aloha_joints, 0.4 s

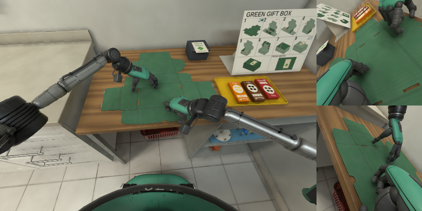R joints 32 53 -55 127 34 -52 24, 397 -69 3, 8 7 -99, 74 67 11, 36, tips 18 12 109, 15 81 110, 6 44 74, -10 40 66, -22 39 60. L joints 61 31 -60 74 87 -63 -52, 555 71 15, 3 -3 -100, -18 98 -3, 96, tips 15 12 123, 21 -106 124, 4 -107 125, -13 -107 122, -28 -104 102. Torso joints 257. Base. Head 0 49. Camera 118 0 480, 58 0 -82, 0 -100 0
[1.060, 0.536, -1.040, 1.293, 1.517, -1.104, -0.899, 1.00, 0.015, 0.012, 0.123, 0.021, -0.106, 0.124, 0.004, -0.107, 0.125, -0.013, -0.107, 0.122, -0.028, -0.104, 0.102, 0.551, 0.926, -0.960, 2.215, 0.590, -0.916, 0.420, 0.37, 0.018, 0.012, 0.109, 0.015, 0.081, 0.110, 0.006, 0.044, 0.074, -0.010, 0.040, 0.066, -0.022, 0.039, 0.060, 0.257, 0.000, 0.000, 0.000, -0.001, 0.850]

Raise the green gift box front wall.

[1.059, 0.511, -1.059, 1.248, 1.504, -1.107, -0.906, 1.00, 0.017, 0.006, 0.125, 0.021, -0.106, 0.124, 0.002, -0.111, 0.126, -0.013, -0.107, 0.122, -0.028, -0.104, 0.102, 0.564, 0.926, -0.953, 2.208, 0.609, -0.913, 0.409, 0.34, 0.012, 0.015, 0.110, 0.015, 0.081, 0.110, 0.006, 0.044, 0.074, -0.010, 0.040, 0.067, -0.021, 0.039, 0.060, 0.256, 0.000, 0.000, 0.000, -0.002, 0.850]
